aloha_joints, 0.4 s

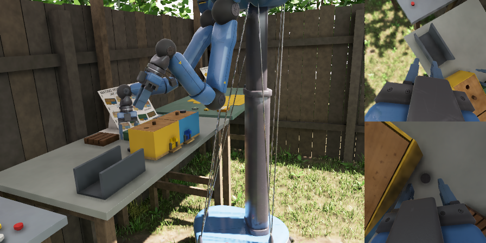R joints -26 30 59 12 -86 -74, 550 68 79, -3 21 -98, 98 18 0, 64. L joints 35 7 133 10 -109 -12, 451 433 305, 51 16 -85, 31 -95 0, 32. Torso joints 787. Base. Camera 341 1495 505, -4 -97 -25, -100 6 -6
[0.613, 0.125, 2.315, 0.169, -1.896, -0.202, 0.35, -0.460, 0.531, 1.033, 0.206, -1.501, -1.296, 0.68, 0.787, 0.000, 0.000, 0.000]

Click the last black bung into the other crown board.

[0.612, 0.125, 2.314, 0.168, -1.896, -0.202, 0.35, -0.460, 0.539, 0.983, 0.207, -1.461, -1.305, 0.68, 0.787, 0.000, 0.000, 0.000]
